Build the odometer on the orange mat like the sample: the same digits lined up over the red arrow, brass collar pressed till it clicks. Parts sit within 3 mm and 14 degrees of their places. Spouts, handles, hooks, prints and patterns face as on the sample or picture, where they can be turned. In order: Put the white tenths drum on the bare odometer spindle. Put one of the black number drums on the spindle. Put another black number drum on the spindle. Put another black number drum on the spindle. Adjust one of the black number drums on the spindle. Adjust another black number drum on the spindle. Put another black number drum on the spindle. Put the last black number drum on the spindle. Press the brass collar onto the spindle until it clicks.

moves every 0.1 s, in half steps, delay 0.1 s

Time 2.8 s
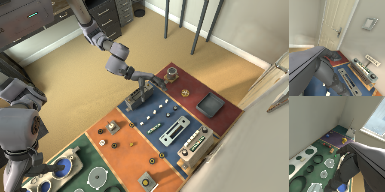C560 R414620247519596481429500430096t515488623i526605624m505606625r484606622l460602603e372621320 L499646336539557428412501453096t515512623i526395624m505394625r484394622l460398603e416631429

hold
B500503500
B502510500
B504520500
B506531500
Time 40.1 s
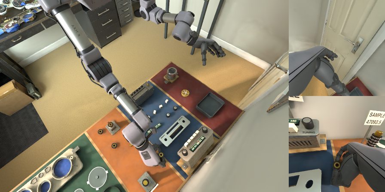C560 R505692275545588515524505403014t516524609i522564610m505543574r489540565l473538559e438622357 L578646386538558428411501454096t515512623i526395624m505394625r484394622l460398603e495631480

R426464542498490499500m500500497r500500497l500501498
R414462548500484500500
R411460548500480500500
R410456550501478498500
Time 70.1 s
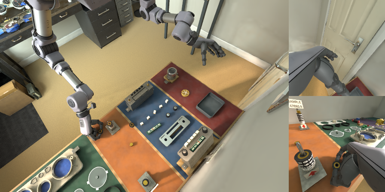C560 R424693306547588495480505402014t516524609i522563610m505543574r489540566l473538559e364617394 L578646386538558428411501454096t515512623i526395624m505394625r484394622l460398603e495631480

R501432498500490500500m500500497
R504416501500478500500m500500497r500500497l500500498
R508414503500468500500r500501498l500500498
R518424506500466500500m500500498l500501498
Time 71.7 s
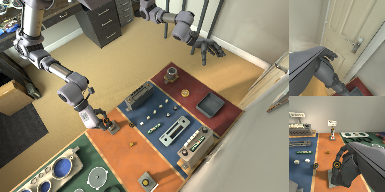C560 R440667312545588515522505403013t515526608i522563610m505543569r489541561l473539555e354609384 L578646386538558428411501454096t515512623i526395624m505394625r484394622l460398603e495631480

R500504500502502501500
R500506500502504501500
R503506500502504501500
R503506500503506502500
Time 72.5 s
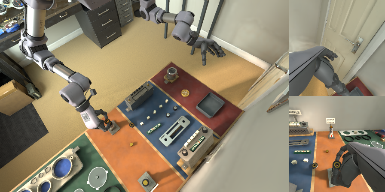C560 R440670312544588515518508402013t515526608i522563610m505543569r489541561l473539555e357612386 L578646386538558428411501454096t515512623i526395624m505394625r484394622l460398603e495631480

R500514500
R500516500
R500520500
R500522500
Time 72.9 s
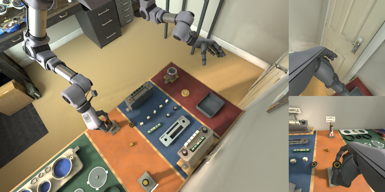C560 R440673312544588515518508402013t515526608i522563610m505543569r489541561l473539555e359613387 L578646386538558428411501454096t515512623i526395624m505394625r484394622l460398603e495631480

R500518500
R500512500
hold
hold
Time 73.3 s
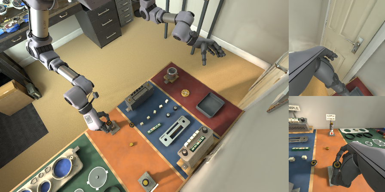C560 R441676312544588515518508402013t515526608i522563610m505543569r489541561l473539555e361615389 L578646386538558428411501454096t515512623i526395624m505394625r484394622l460398603e495631480

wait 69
R500502500t501501499i500497499
Rt500501500i500499500
Rt500499500i500501500
hold
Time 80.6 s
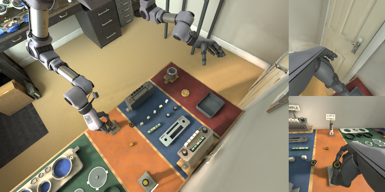C560 R440676312544588515518508402013t516526608i522563610m505543569r489541561l473539555e361615389 L578646386538558428411501454096t515512623i526395624m505394625r484394622l460398603e495631480

Rt500498500i500501500
Ri500501500
R502490501t500496500i500503500
R504478501t500494501i501508500m500500502r500500501l500500501
R513464500499500502500t500495500i501508500m500500503r500499503l500499503
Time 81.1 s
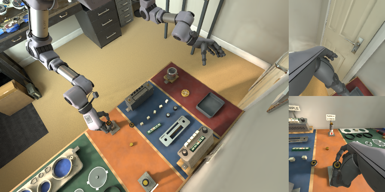C560 R441675312544588515518508402018t516522608i523566610m505543569r489541561l473539555e361615389 L578646386538558428411501454096t515512623i526395624m505394625r484394622l460398603e495631480

R526456499498498506500t500498500m500500504r500499504
R546466502494494511500m500500503l500499503
R560486503490490517500m500500502
R571512506489488522500r500500501
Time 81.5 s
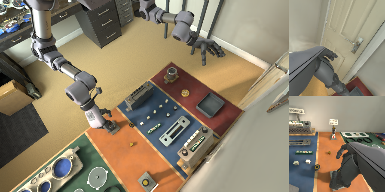C560 R447668312538591513521506402025t516519608i523574610m505543573r489540565l473538559e365618389 L577646386538557428411501454096t515512623i526395624m505394625r484394622l460398603e495631480

R571534506488488523500m500500501
R560556507488488523500
R541568506487490520500
R520570500490494513500
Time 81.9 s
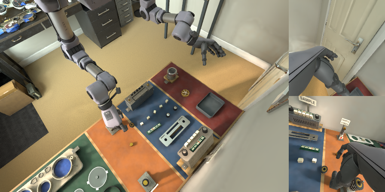C560 R460677313521597508529501404025t516519608i523574610m505543574r489540566l473538559e394630399 L578646386539557428411501454096t515512623i526395624m505394625r484394622l460398603e495631480

R506564495
R501548496499500502500
R504532501
R506516502
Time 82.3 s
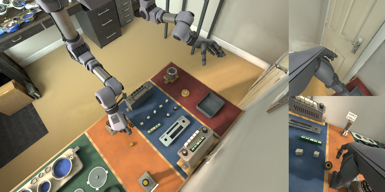C560 R462689312517598505531500405025t516519608i523574610m505543574r489540566l473538559e401631400 L578646386538558428411501454096t515512623i526395624m505394625r484394622l460398603e495631480

hold
hold
R500500500
hold
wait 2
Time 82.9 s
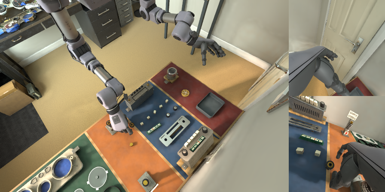C560 R463690312517598505530500405025t516519608i523574610m505543574r489540566l473538559e402631400 L578646386538558428411501454096t515512623i526395624m505394625r484394622l460398603e495631480

R508504503
R514508508
R518510509
R516514509
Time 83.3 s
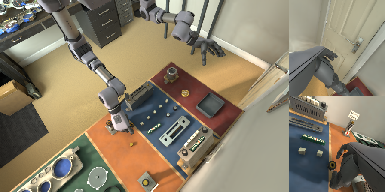C560 R465691313517598505530499405025t516519608i523574610m505543574r489540566l473538559e404631401 L578646386538558428411501454096t515512623i526395624m505394625r484394622l460398603e495631480

R509514504
R503512502
hold
hold
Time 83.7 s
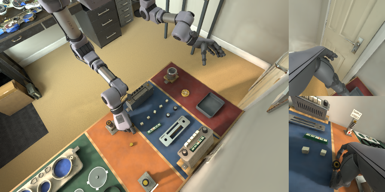C560 R466694314517598505530499405025t516519608i523574610m505543574r489540566l473538559e406631401 L578646386538558428411501454096t515512623i526395624m505394625r484394622l460398603e495631480

hold
R500502500t500504500i500496500
Rt500506500i500495500
R500504500i500495500
Ri500495500
Ri500495500
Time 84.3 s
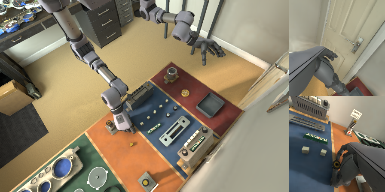C560 R466694314517598505530500405018t516523608i523569610m505543574r489540566l473538559e407631401 L578646386538558428411501454096t515512623i526395624m505394625r484394622l460398603e495631480

Ri500495500
Rt500502501i500495500
R500500500t500503501i500495500
R499490502t499500500i500499499
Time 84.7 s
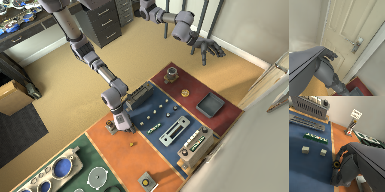C560 R466694314517598505530500405014t516524608i522564610m505543574r489540566l473538559e407631401 L578646386538558428411501454096t515512623i526395624m505394625r484394622l460398603e495631480

R497476500t500501499i500499498m500500498r500500498l500500498
R491452498500498500500t500503499i500497499m500500497r500500497
R481432496t501504499m500500497l500500497
R463418492500496500500m500500497r500500497
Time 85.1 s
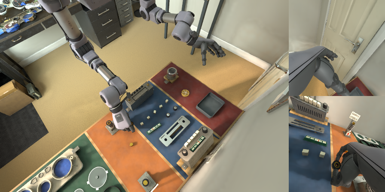C560 R466689314517598505531500405014t515525608i522563609m505543572r489540564l473538558e405631402 L578646386538558428411501454096t515512623i526395624m505394625r484394622l460398603e495631480

R446414492r500501498l500501498
R429420494502494501500m500500498
R423438500502494501500
R425458496
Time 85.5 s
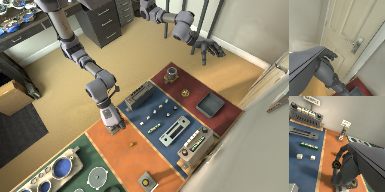C560 R455671313517598506534500406013t516526608i522563610m505543570r489541561l473538555e390629399 L578646386538558428411501454096t515512623i526395624m505394625r484394622l460398603e495631480

R436480492
R457498490
R472510491
R487512498
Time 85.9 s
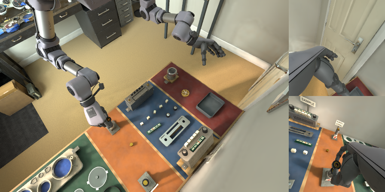C560 R441666312516598506535500406013t516526608i522563610m505543569r489541561l473538555e368619391 L578646386538558428411501454096t515512623i526395624m505394625r484394622l460398603e495631480

R496506499
hold
hold
hold
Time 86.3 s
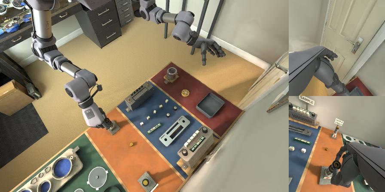C560 R439667311517598506535500406013t516526608i522563610m505543569r489541561l473538555e365618390 L578646386538558428411501454096t515512623i526395624m505394625r484394622l460398603e495631480

R503506500
R503510500
R503510500
R500512500
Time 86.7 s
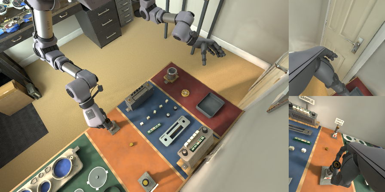C560 R440668311517598506535500406013t516526608i522563610m505543569r489541561l473538555e366619391 L578646386538558428411501454096t515512623i526395624m505394625r484394622l460398603e495631480

R500512500
R500512500
R500514500
R500516500
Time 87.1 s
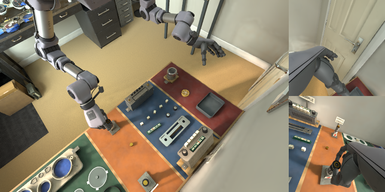C560 R440671311516598506535500406013t516526608i522563610m505543569r489541561l473538555e368619391 L578646386538558428411501454096t515512623i526395624m505394625r484394622l460398603e495631480

R500514500
R500512500
hold
hold
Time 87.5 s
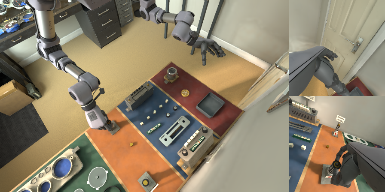C560 R440674311517598506535500406012t516526608i522563610m505543569r489541561l473538555e369620392 L578646386538558428411501454096t515512623i526395624m505394625r484394622l460398603e495631480

hold
Rt500501500i500498499
R500504500t499500500i500499500
Rt500499500i500501500
hold
Rt500498500i500501500
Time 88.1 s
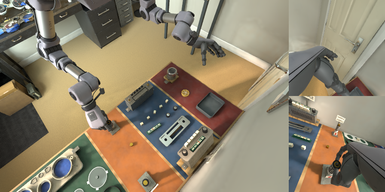C560 R440674311516598506535500406013t515526608i522564610m505543569r489541561l473538555e369620393 L578646386538558428411501454096t515512623i526395624m505394625r484394622l460398603e495631480

R500500500t500498500i500501500
R503492500t500493502i501506500
R508482496t500492500i501510499m500500503r500499502l500499502
R526474489t500495500i501508499m500500504r500499503l500499503
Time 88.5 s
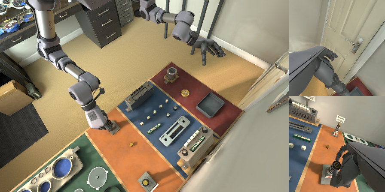C560 R440673311516598506535500406020t515521609i523568610m505543569r489541561l473538555e369620392 L578646386538558428411501454096t515512623i526395624m505394625r484394622l460398603e495631480

R546474482t500499500m500500504r500499504l500499503
R563486470t500502500l500500502
R567502460500502500500i500499500m500500502
R564522448500504500500t500501500l500500501
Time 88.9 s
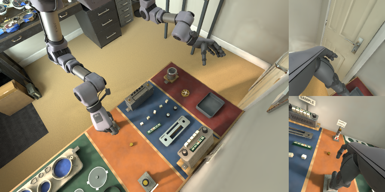C560 R450669306517598506535500406025t515519608i523574610m505543573r489540565l473537559e379625390 L578646386538557428411501454096t515512623i526395624m505394625r484394622l460398603e495631480

R554540441
R538554439498504499500
R524558441
R516554449
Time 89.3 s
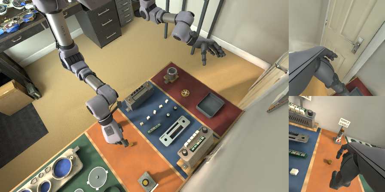C560 R461679293517598506532500405024t515519608i523573610m505543574r489540566l473537559e397630382 L578646386538557428411501454096t515512623i526395624m505394625r484394622l460398603e495631480

R508544459
R505534476
R504526491
R504516498
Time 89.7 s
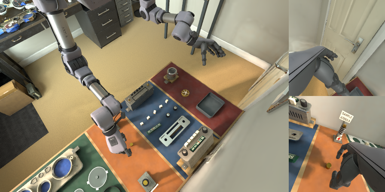C560 R463687286517598506532500405024t515519608i523573610m505543574r489540566l473537559e403630375 L578646386538557428411501454096t515512623i526395624m505394625r484394622l460398603e495631480

hold
hold
hold
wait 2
R508504503t500504500i500497500
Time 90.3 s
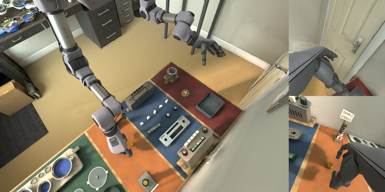C560 R463689286517598505532499405024t515519608i523573610m505543574r489540566l473537559e404631375 L578646386538558428411501454096t515512623i526395624m505394625r484394622l460398603e495631480

R514510508t500505500i500495500
R518514509
R515516506t500503500i500497500
R509514504
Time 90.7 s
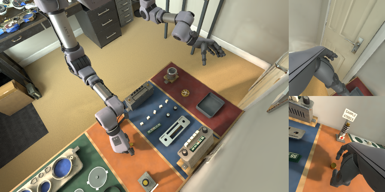C560 R466691287517598505532499405017t516524608i523569609m505543574r489540566l473537559e407631376 L578646386538558428411501454096t515512623i526395624m505394625r484394622l460398603e495631480

R506512502502500501500t500499499i500498499
Rt500506498i499491497m500500498r500500498l500500498
Rt499500500i500500501m500501500r500500501l500500501
R497500500t500503500i500498500m500500499r500501500l500501500
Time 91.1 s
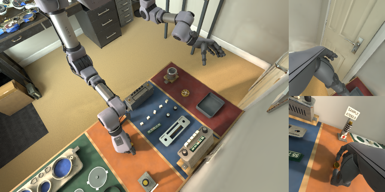C560 R467693288517598506532500405012t516527607i522563608m505543574r489540565l473537558e409631376 L578646386538557428411501454096t515512623i526395624m505394625r484394622l460398603e495631480

Rt500498501i500505502m500500501r500500501l500500501
R500500500
hold
Rt500501500i500498500
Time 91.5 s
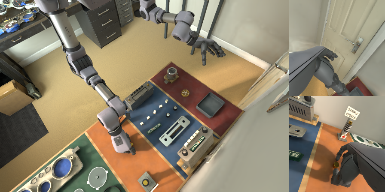C560 R467693288517598506532500405014t515526608i523567610m505543574r489540566l473538559e409631376 L578646386538558428411501454096t515512623i526395624m505394625r484394622l460398603e495631480

R500502500t500505500i499495500
hold
Ri499495500
Rt500502500i499495500
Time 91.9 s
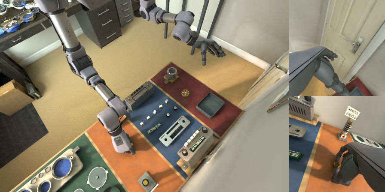C560 R467693288517598506532500405008t515530608i522563610m505543574r489540566l473537559e409631376 L578646386538558428411501454096t515512623i526395624m505394625r484394622l460398603e495631480

Ri499495500
Rt500498500i500499499
Rt501500499i500498498m500500498r500500499l500500499
Rm500500497r500500497l500500498
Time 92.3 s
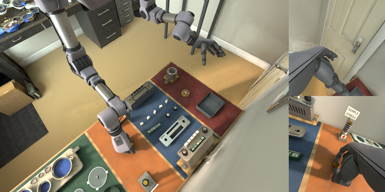C560 R467693288517598506532500405007t515529609i522559610m505543574r489540566l473537559e409631376 L578646386538558428411501454096t515512623i526395624m505394625r484394622l460398603e495631480

R499492502t501504499i500497499m500500497l500500497
R494480505t500503499m500500497r500500497
R482466514m500500497r500501498l500501498
R471454526r500501498
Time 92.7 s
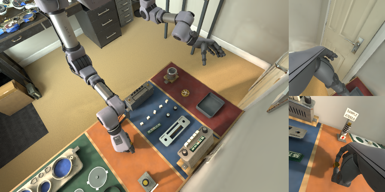C560 R466690288517598506532500405006t516530608i522559609m505543570r489540562l473537556e408631377 L578646386538557428411501454096t515512623i526395624m505394625r484394622l460398603e495631480

R460444537500502500500l500501499
R454438545
R451432546
R451428546500500500500
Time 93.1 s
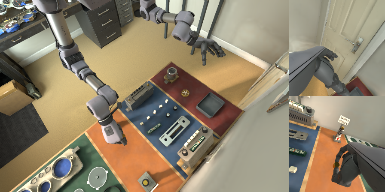C560 R457678297517598505531500405006t515530608i522559609m505543569r489541561l473539555e396630383 L578646386538558428411501454096t515512623i526395624m505394625r484394622l460398603e495631480

R448438546
R445452546
R444472541500500500500
R453488532
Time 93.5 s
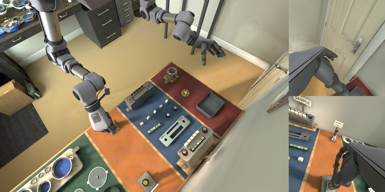C560 R446666307517598505531499405006t515530608i522559609m505543569r489541561l473539555e379625389 L578646386538558428411501454096t515512623i526395624m505394625r484394622l460398603e495631480

R468502523
R482510514
R491510506
hold
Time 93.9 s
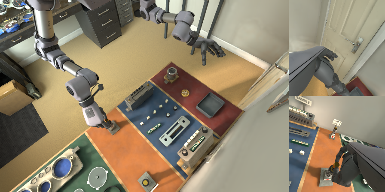C560 R440666311517598504531499405006t515530608i522559609m505543569r489541561l473539555e368619392 L578646386538558428411501454096t515512623i526395624m505394625r484394622l460398603e495631480

R500502500
hold
hold
hold
R500504500
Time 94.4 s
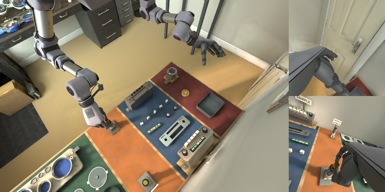C560 R440667311517598505531499405006t515530608i522559609m505543569r489541561l473539555e367619392 L578646386538558428411501454096t515512623i526395624m505394625r484394622l460398603e495631480

R500510500
R500512500
R500512500
R500512500
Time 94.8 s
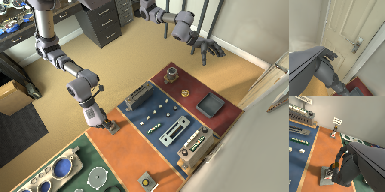C560 R440668311517598505531499405006t515530608i522559609m505543569r489541561l473539555e368620392 L578646386538558428411501454096t515512623i526395624m505394625r484394622l460398603e495631480

R500512500
hold
hold
hold
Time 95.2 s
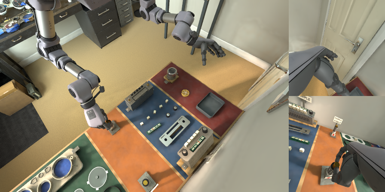C560 R440670311517598505531499405006t515530608i522559609m505543569r489541561l473539555e369620393 L578646386538558428411501454096t515512623i526395624m505394625r484394622l460398603e495631480

Rt501509497i500492496
Rt502517493i499484491m500500499r500500499l500500499
Rt503525487i498477484m500501498r500501498l500501498
R500502500t504525486i498477483m500500497r500501497
R499506502t505526485i498475481m500500497l500501498
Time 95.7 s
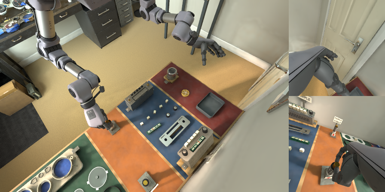C560 R440670311517598505531499405005t514532608i522558610m505544568r488541560l473539554e369620393 L578646386538558428411501454096t515512623i526395624m505394625r484394622l460398603e495631480

R499510502m500500497r500501497l500501498
R498512503
R498516503
R498520503m500501499l500500499
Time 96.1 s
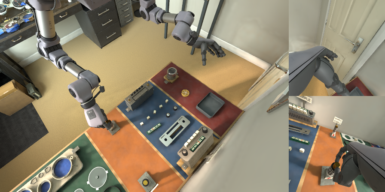C560 R440670311517598504531498405004t513532608i522558610m505544564r488543556l472540552e369620394 L578646386538557428411501454096t515512623i526395624m505394625r484394622l460398603e495631480

R496524505
R495526504
R495528506
R495532506
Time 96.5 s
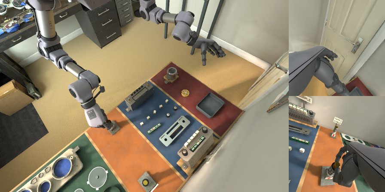C560 R440671311518598504531498405005t513531607i522558609m505545563r488543556l472540551e370620394 L578646386538557428411501454096t515512623i526395624m505394625r484394622l460398603e495631480

R495534506
R494534508
Rt507527487i498476485m500500499
hold
hold
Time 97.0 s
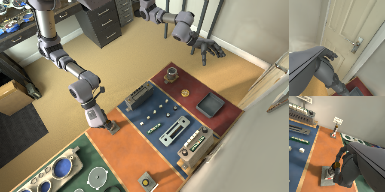C560 R440671311518598503531497405006t512530606i522558608m505545563r488543556l472540551e370621395 L578646386538557428411501454096t515512623i526395624m505394625r484394622l460398603e495631480

R494526508
R495518506
R494512505
R495506504
R496500502
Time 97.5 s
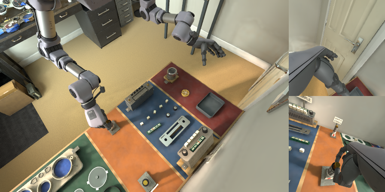C560 R440671311518598504531498405005t512531608i522557609m505545562r488543556l472540551e370621394 L578646386538557428411501454096t515512623i526395624m505394625r484394622l460398603e495631480

R497496500t507527485i498476482
hold
hold
R497498500
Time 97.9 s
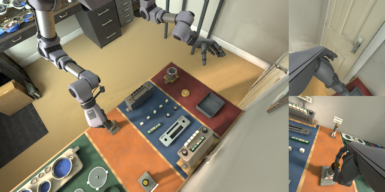C560 R440671311517598505531499405005t512532609i522558610m505545562r488543556l472540551e369620393 L578645386538557428411501454096t515512623i526395624m505394625r484394622l460398603e495631480

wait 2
Rt504514493i499486492
R497500500t500500499i500499500
Rt500499500i500501500
hold
Rt500499500i500501499
R500498500t500498500
R500490500t500495500i500505500m500500501
